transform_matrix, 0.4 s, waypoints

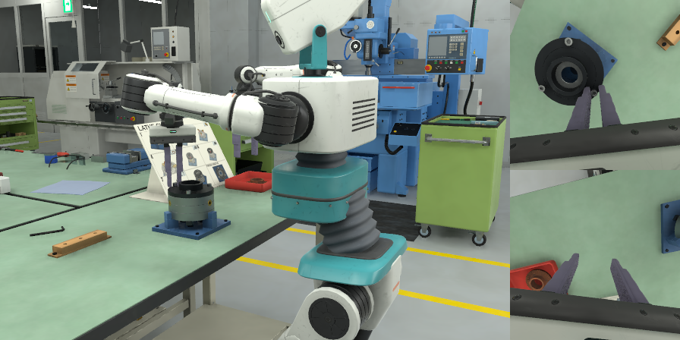R 424 -260 978, 0 0 -100, 35 94 0, 64. L 482 51 931, 0 0 -100, 72 69 0, 17. Base. Camera -457 1191 1256, 49 -85 -20, -86 -50 0
right matrix: -0.938 0.346 0.000 0.424 0.346 0.938 0.000 -0.260 0.000 0.000 -1.000 0.978; gripper: 0.064
left matrix: -0.692 0.722 0.000 0.482 0.722 0.692 -0.001 0.051 -0.001 -0.001 -1.000 0.931; gripper: 0.017
base: 0.000 0.000 0.000

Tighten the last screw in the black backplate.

right matrix: -0.941 0.338 0.004 0.425 0.338 0.941 0.001 -0.260 -0.003 0.003 -1.000 0.978
left matrix: -0.988 -0.155 0.002 0.482 -0.155 0.988 0.001 0.051 -0.002 0.000 -1.000 0.931
base: 0.000 0.000 -0.001
